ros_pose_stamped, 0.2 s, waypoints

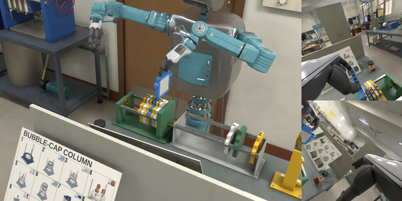R 560 -325 350, 42 23 -88, 77 42 48, 96, tips 15 -12 123, 21 106 124, 4 106 125. L 543 42 325, 7 -41 -91, -100 -4 -6, 24, tips 15 -21 124, 15 -75 125, 7 -45 63. Base. Camera 1632 666 961, -72 -45 -53, -55 84 2
right_pose: {position: {x: 0.5598, y: -0.3249, z: 0.3504}, orientation: {x: 0.494, y: 0.834, z: 0.212, w: 0.125}}
right_gripper: {position: 0.0960}
right_thumb: {thumb_x: 0.0150, thumb_y: -0.0120, thumb_z: 0.1231}
right_index: {index_x: 0.0212, index_y: 0.1057, index_z: 0.1242}
right_middle: {middle_x: 0.0041, middle_y: 0.1064, middle_z: 0.1253}
left_pose: {position: {x: 0.5430, y: 0.0421, z: 0.3249}, orientation: {x: 0.699, y: -0.682, z: 0.174, w: 0.125}}
left_gripper: {position: 0.0236}
left_thumb: {thumb_x: 0.0154, thumb_y: -0.0212, thumb_z: 0.1243}
left_index: {index_x: 0.0153, index_y: -0.0751, index_z: 0.1252}
left_middle: {middle_x: 0.0066, middle_y: -0.0446, middle_z: 0.0629}
base: {forward: 0.0000, left: 0.0000, turn_left: 0.000}

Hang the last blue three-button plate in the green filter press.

right_pose: {position: {x: 0.5596, y: -0.3251, z: 0.3511}, orientation: {x: 0.493, y: 0.834, z: 0.213, w: 0.125}}
right_index: {index_x: 0.0212, index_y: 0.1056, index_z: 0.1243}
right_middle: {middle_x: 0.0040, middle_y: 0.1063, middle_z: 0.1253}
left_pose: {position: {x: 0.5444, y: -0.0107, z: 0.3250}, orientation: {x: 0.699, y: -0.682, z: 0.176, w: 0.123}}
left_gripper: {position: 0.0085}
left_thumb: {thumb_x: 0.0163, thumb_y: -0.0327, thumb_z: 0.1222}
left_index: {index_x: 0.0169, index_y: -0.0635, index_z: 0.1233}
left_middle: {middle_x: 0.0066, middle_y: -0.0441, middle_z: 0.0632}
